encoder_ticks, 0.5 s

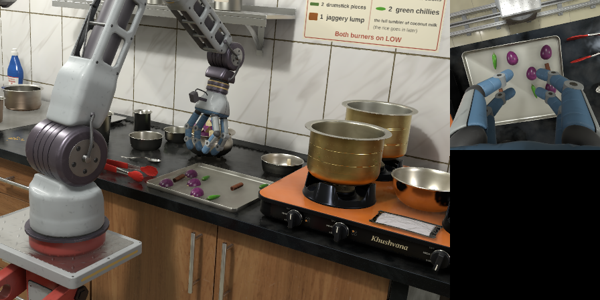R joints 8 19 110 0 67 -88, 724 -61 114, -28 4 -96, 17 98 -1, 37, tips 18 -27 147, 18 26 147, -18 26 146, -18 -26 146. Torso joints 336. Camera -476 -845 509, 83 49 -27, 53 -85 6
2143,2268,3301,2050,2810,1042,37,18,-27,147,18,26,147,-18,26,146,-18,-26,146,336

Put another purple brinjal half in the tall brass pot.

2118,2292,3371,2063,2718,1062,37,18,-27,146,18,27,146,-18,26,146,-18,-26,146,336
